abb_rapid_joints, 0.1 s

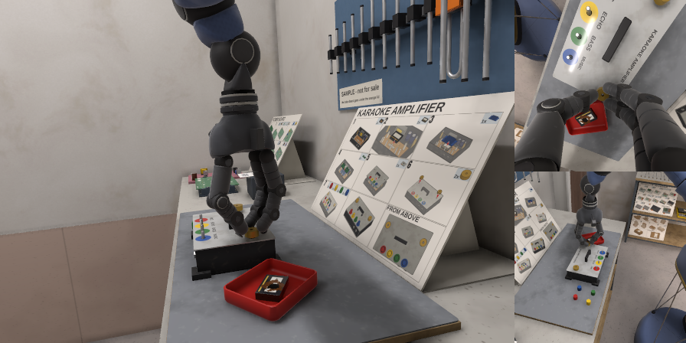R joints 129 36 -115 122 -72 25 164, 630 -150 88, 0 1 -100, 99 17 0, 8, tips 0 -15 176, 15 13 177, -15 18 177. Torso joints 449. Base. Camera 419 -614 252, 45 88 -16, 88 -46 -7
MoveAbsJ [128.8,35.9,-115.3,122.2,-72.3,25.3,163.6], vmax, fine, tool0;
g_MoveTo 7.8;
Set_thumb [0.0,-14.8,175.7];
Set_index [15.2,13.4,176.6];
Set_middle [-15.2,17.6,177.3];
Set_torso [449.2];
Set_base [0.0,0.0,0.0];

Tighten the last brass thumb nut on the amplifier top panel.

MoveAbsJ [128.8,35.7,-115.3,122.2,-72.5,25.3,163.7], vmax, fine, tool0;
g_MoveTo 1.2;
Set_thumb [0.0,-10.5,174.4];
Set_index [15.2,12.3,176.2];
Set_middle [-15.2,14.1,176.7];
Set_base [0.1,0.0,0.0];
